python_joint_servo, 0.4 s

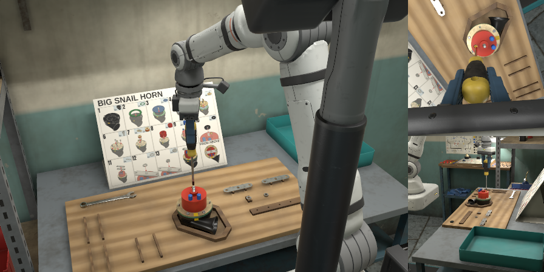R joints -14 17 101 0 62 -53, 540 120 1145, 0 0 -100, -92 38 0, 31. Torso joints 565. Base. Camera -400 420 1704, 82 -29 -50, -34 -94 -1
arm.servo_j([-0.246, 0.290, 1.769, -0.004, 1.088, -0.930])
arm.gripper.move(0.031)
torso.move(0.565)
base.move(0.000, 0.000, 0.000)

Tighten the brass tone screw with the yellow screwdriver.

arm.servo_j([-0.248, 0.290, 1.770, -0.007, 1.082, -1.889])
arm.gripper.move(0.022)
